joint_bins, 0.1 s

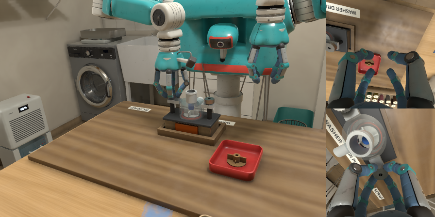R joints 97 32 -84 90 -81 81 -34, 455 -46 127, 1 -1 -100, 34 -94 1, 19, tips 0 -16 122, 16 0 123, 0 16 122, -16 0 123. L joints 87 58 -67 106 -80 95 -148, 441 204 194, -1 1 -100, -82 57 1, 39, tips 0 27 123, 26 0 123, 0 -26 123, -26 0 123. Torso joints 421. Base. Camera 1098 285 383, -80 -45 -38, -47 88 -7

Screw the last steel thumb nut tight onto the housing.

129 128 126 129 129 126 175 9 128 128 128 128 128 128 128 128 128 128 128 128 128 128 128 128 128 128 128 80 128 128 128 128 128 128 128 128 128 128 128 128 128 128 128 128
